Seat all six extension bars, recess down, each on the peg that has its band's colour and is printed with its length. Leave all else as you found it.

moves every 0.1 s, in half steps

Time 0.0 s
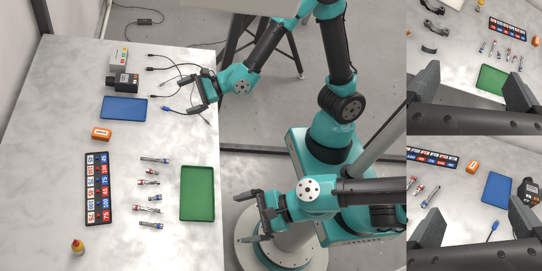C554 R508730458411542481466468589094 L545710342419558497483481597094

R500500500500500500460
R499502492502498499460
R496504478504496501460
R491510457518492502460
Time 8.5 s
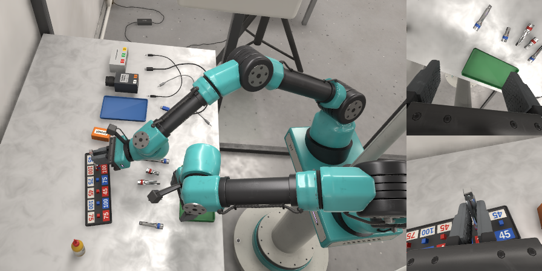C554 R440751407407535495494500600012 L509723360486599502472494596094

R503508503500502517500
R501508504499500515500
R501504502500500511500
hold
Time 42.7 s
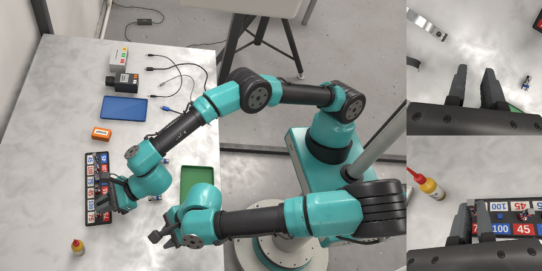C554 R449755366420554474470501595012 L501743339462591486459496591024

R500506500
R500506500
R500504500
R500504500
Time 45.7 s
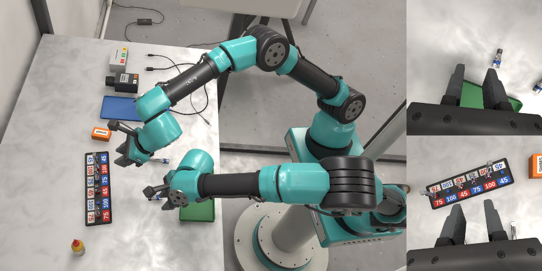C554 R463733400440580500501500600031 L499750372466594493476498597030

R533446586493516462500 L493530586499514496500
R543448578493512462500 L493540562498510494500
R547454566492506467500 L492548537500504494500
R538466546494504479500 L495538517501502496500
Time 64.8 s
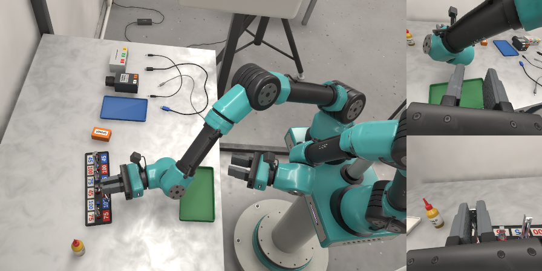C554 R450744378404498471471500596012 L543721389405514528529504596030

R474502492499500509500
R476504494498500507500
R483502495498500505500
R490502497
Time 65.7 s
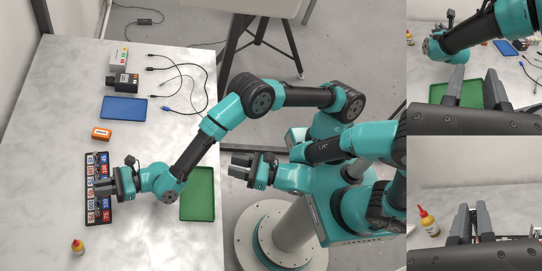C554 R445745377404492472472500596012 L543721389405514528529504596030

hold
R500502500
R500504500
R500506500
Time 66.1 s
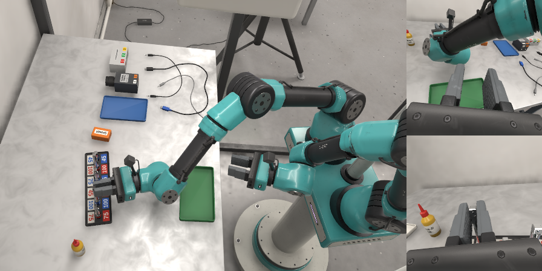C554 R445745376405492471471500596012 L543721389405514528529504596030

R500506500
R500506500
R500506500
hold
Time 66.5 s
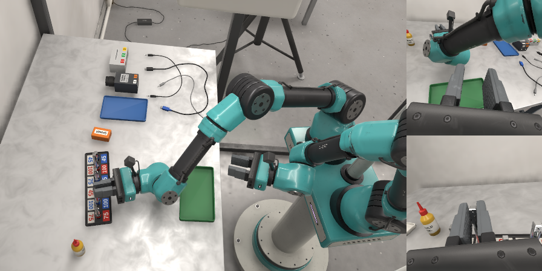C554 R445747376405492471471500596012 L543721389405514528529504596030

hold
hold
R500504500
R500510500
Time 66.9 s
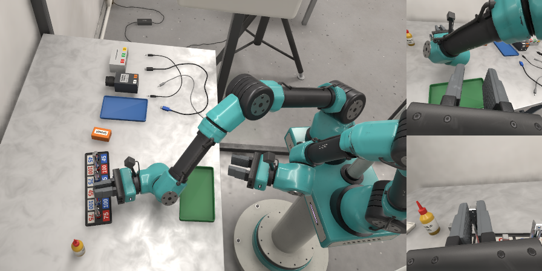C554 R445747376405492471471500596012 L543721389405514528529504596030

R500510500
R500508500
hold
hold
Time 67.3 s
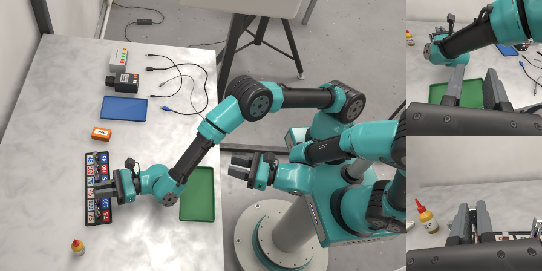C554 R445748376405492471471500596012 L543721389405513528529504596030

R501504502501500497512
hold
R500500500500500500500
hold
hold
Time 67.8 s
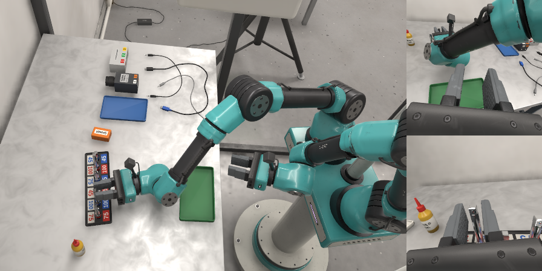C554 R445749377405493471471500596024 L543721389405514528529504596030

hold
R507498502 L501498496500500500540
R517494505 L500494489501498502540
R535484509503496497500 L498490477501496502540
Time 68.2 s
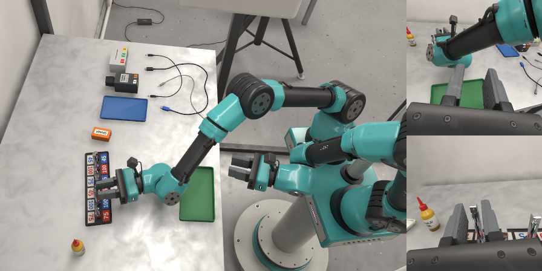C554 R448748377405493471471500596024 L543720388405513528528504596030

R552472513505494492500 L496484465503492503540
R562448512504492492500 L496478453504490505540
R567428508502490495540 L498474441504488505540
R564418507504492499540 L500474434504486505540
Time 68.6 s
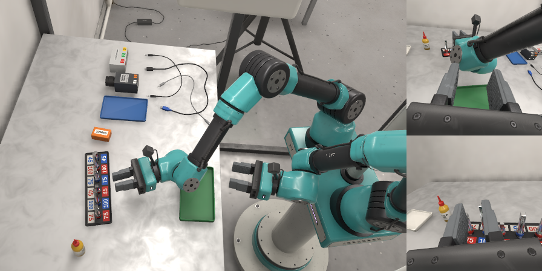C554 R461736380406498465465498594029 L542715376402509520521502598049

R562414507502492499540 L501472432505484507540
R554418504500492500540 L502476434502484506540
R548426504501494502540 L504480439501486504500
R535450502501496502540 L503486456503490503500
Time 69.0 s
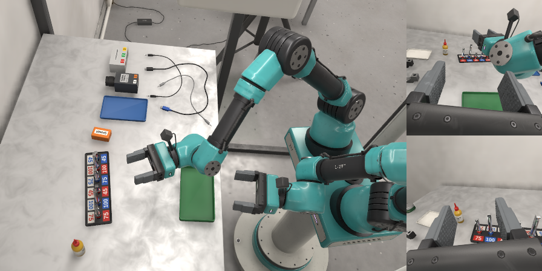C554 R473719381408498460460497592065 L543710362401505510510501599085

R520472501500496500534 L503490473501492504500
R506490500500498500500 L500496487
hold
R500500500
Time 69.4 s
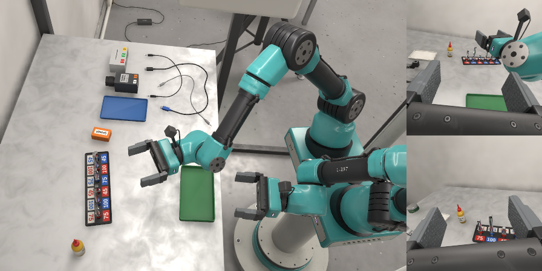C554 R475717381409498459459497591094 L543710360400504507507500600093

hold
hold
hold
hold
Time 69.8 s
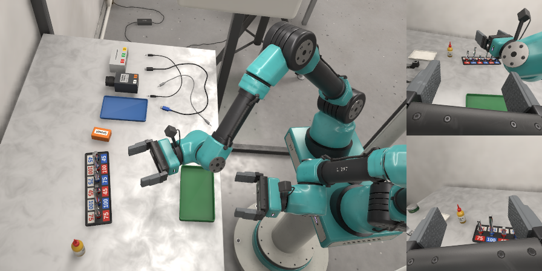C554 R475717381409498459459497591094 L543710360400504507507501600093

hold
hold
hold
hold
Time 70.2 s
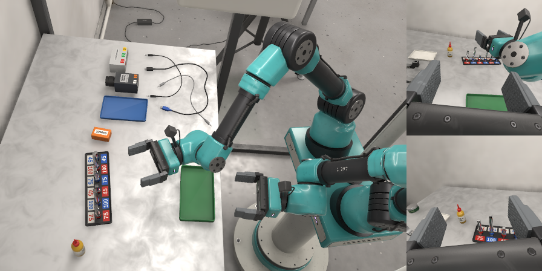C554 R475717381409498459459497591094 L543710360400504507507501600093

done
